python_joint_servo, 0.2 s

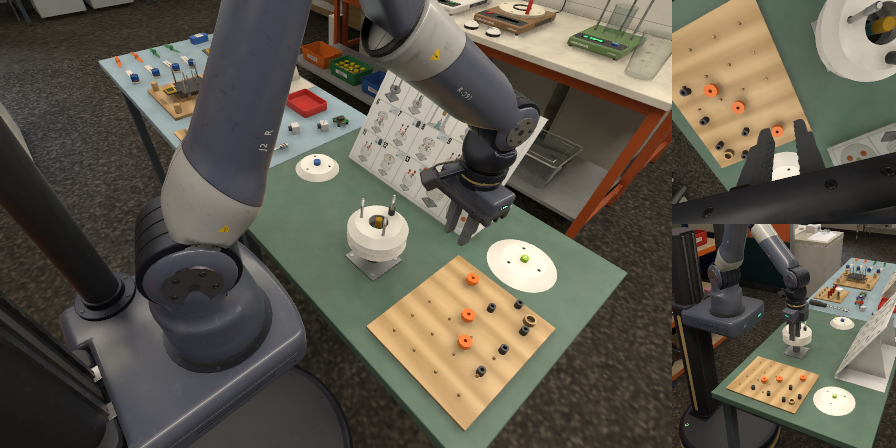R joints 19 33 94 0 54 -11, 460 -137 171, -1 0 -100, 14 99 0, 24. Torso joints 584. Base. Camera 11 -330 644, 45 52 -72, 77 -64 2
arm.servo_j([0.331, 0.577, 1.637, 0.004, 0.934, -0.195])
arm.gripper.move(0.024)
torso.move(0.584)
base.move(0.000, 0.000, 0.000)

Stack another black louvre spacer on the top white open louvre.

arm.servo_j([0.401, 0.701, 1.561, -0.007, 0.883, -0.206])
